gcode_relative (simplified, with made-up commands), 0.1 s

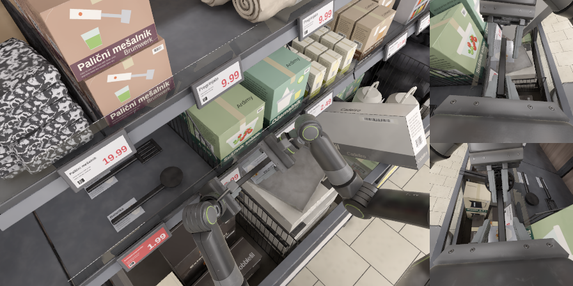R 587 -40 1211, 25 75 -61, 93 0 38, 50. L 589 37 1208, 24 -76 -61, -93 0 -38, 17. Camera 271 322 2039, 47 -34 -81, -65 -76 -6

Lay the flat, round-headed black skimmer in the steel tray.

T1 G91 G1 X2.0 Y-0.1 Z-4.7
T2 G91 G1 X0.0 Y0.0 Z0.0 A0.0 B0.0 C0.0 S0.0
